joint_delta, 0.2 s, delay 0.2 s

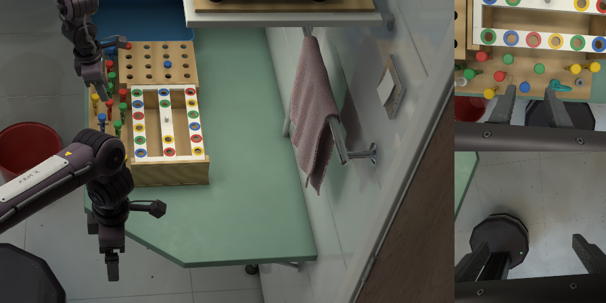R joints 139 61 -133 117 -82 20 138, 420 -308 1064, 0 0 -100, 0 -100 0, 110. L joints 108 71 -123 131 -66 -18 145, 395 266 932, 25 0 -97, 0 -100 0, 37. Torso joints 762. Base. Camera 446 -1114 2317, 14 64 -76, 99 -10 9

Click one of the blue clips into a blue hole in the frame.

R501498501499498502501500 L331546497479677350359500 T498 B500500500
